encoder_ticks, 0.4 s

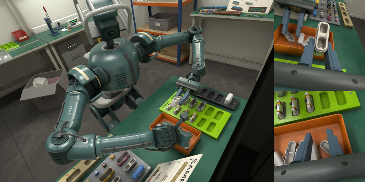R joints 93 45 -101 98 128 -48 125, 480 -58 57, 0 72 -69, 100 1 0, 30. L joints 93 57 -104 118 -22 29 -81, 394 35 116, 0 -95 -32, -100 0 -2, 21. Torso joints 263. Base. Camera 667 -430 643, -59 50 -63, 73 67 -15
3111,2555,897,3159,3503,1507,3472,30,3103,2700,862,3392,1794,2375,1131,21,263,0,0,2048

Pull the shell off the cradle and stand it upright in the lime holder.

3135,2637,994,3245,3609,1507,3476,30,3098,2700,862,3391,1795,2374,1127,0,265,0,0,2048
